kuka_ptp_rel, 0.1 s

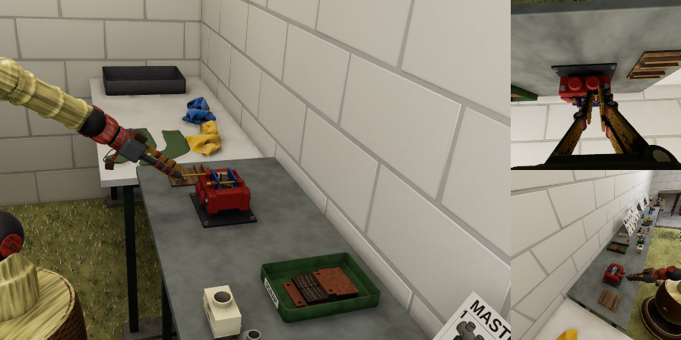R joints 7 -37 49 113 -73 35 100, 485 -210 119, 50 -62 -60, 78 63 0, 10. Torso joints 17. Base. Camera -655 -839 757, 86 29 -43, 35 -93 7

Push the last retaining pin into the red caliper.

PTP_REL {A1 0.84, A2 0.82, A3 0.04, A4 -0.87, A5 -0.19, A6 -0.66, A7 -0.35}
GRIP(0.0)
